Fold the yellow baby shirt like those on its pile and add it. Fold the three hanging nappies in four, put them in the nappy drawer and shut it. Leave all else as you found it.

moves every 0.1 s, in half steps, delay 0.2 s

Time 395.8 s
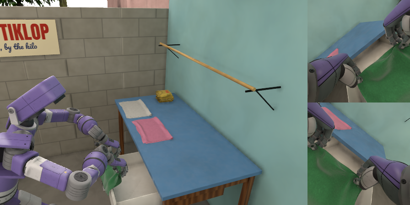C525 R456745519502600501591498541000t522544622i522561626m504556624r487554621e424684434 L442745560502600501403502476000t516458623i519443625m504444625r488448621e362694606

R522532508 L522532508
R519530508 L519530508500500497500
R518526507502500499500 L518528507
R512522503 L514522505500500497500
R508516504500500497500 L510514503
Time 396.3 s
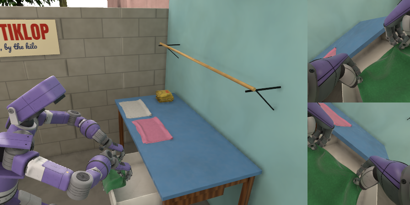C525 R462753521504600502591496541000t522544622i522561626m504557624r487554621e424688437 L448753562504600501403504476000t516458623i519443625m504444625r488448621e363697603

R507512502 L505510504
L503506500
hold
hold
hold
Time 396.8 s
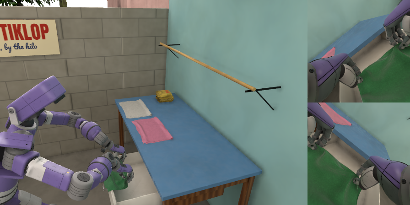C525 R463756522505600502591495541000t522544622i522561626m504557624r487554621e424689438 L449756562505600501403505476000t516458623i519443625m504444625r488448621e363698602

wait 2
R500504500 L501504502
R503508500 L501508502
R504516502 L504516502
R507522502 L507522502
R508528504 L510528503
R511532504502502499500 L512532503500500497500e507508490
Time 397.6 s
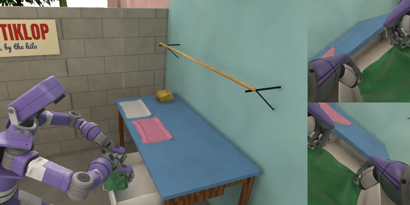C525 R464757522505600502591495541000t522544622i522561626m504557624r487554621e423690439 L450757563505600501403505476000t516458623i519443625m504444625r488448621e364699602

R512534506 L512534506
R514536505502500499500 L512534506
R514534505 L512534503
R514532505e498510517 L515532503
R515530503e498508517 L515530506500498497500
